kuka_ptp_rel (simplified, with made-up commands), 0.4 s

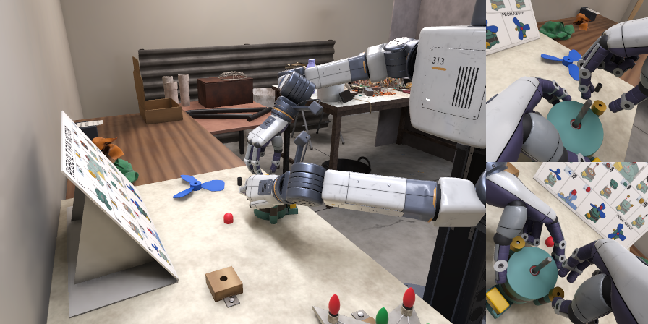R joints 68 46 -72 113 45 -79 61, 563 -157 100, -1 0 -100, 100 6 -1, 28, tips 15 25 124, 24 68 125, 6 68 125, -10 40 66, -21 39 59. L joints 59 15 -67 66 107 -49 4, 580 -107 62, -50 -61 -61, -78 63 0, 77, tips 15 2 124, 25 -91 125, 5 -90 125, -10 -43 56, -22 -42 51. Torso joints 666. Base. Camera 942 578 462, -36 -85 -38, -92 40 -2

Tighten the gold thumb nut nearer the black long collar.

R: PTP_REL {A1 -0.02, A2 2.00, A3 0.37, A4 -0.53, A5 4.39, A6 5.91, A7 -10.40}
R: GRIP(27.5)
L: GRIP(62.4)
L: SET_index({index_x -1.1, index_y 0.1, index_z -0.1})
L: SET_middle({middle_x 1.1, middle_y 0.3, middle_z 0.7})
